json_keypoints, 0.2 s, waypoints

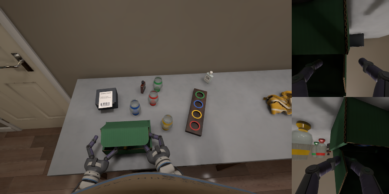R 307 -34 969, 86 25 -44, -28 96 0, 0, tips 0 -6 144, 0 8 146. L 302 163 966, 95 -18 -24, 18 98 0, 81, tips 0 49 146, 0 -48 147. Base. Head -4 54. Camera 84 -5 1586, 59 -4 -81, -7 -100 0
{"right": {"points": [203.3, -64.4, 1021.7, 309.5, -43.7, 968.9, 303.9, -24.5, 968.9], "thumb": [0.0, -6.2, 144.4], "index": [0.0, 7.7, 146.1]}, "left": {"points": [187.8, 184.5, 995.2, 311.6, 212.8, 966.5, 293.1, 113.7, 966.4], "thumb": [0.0, 49.2, 145.7], "index": [0.0, -48.1, 146.6]}, "base": [0.0, 0.0, 0.000], "head": [-0.068, 0.944]}

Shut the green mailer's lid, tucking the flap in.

{"right": {"points": [203.8, -63.6, 1022.7, 309.4, -43.7, 968.3, 303.6, -23.9, 968.3], "thumb": [0.0, 5.0, 139.3], "index": [0.0, -14.1, 133.2]}, "left": {"points": [133.6, 209.3, 1013.5, 258.6, 224.7, 980.4, 230.8, 127.8, 984.2], "thumb": [0.0, 49.8, 146.4], "index": [0.0, -47.9, 146.1]}, "head": [-0.075, 0.938]}
